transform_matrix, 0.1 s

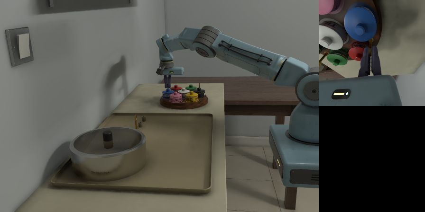R 619 -404 73, 1 1 -100, 100 1 1, 4. Base. Camera 369 1107 457, 18 -94 -30, -98 -18 -5
matrix: -0.013 1.000 0.010 0.619 1.000 0.013 0.006 -0.404 0.006 0.010 -1.000 0.073; gripper: 0.004
base: 0.000 0.000 0.000

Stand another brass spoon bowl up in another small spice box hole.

gripper: 0.016
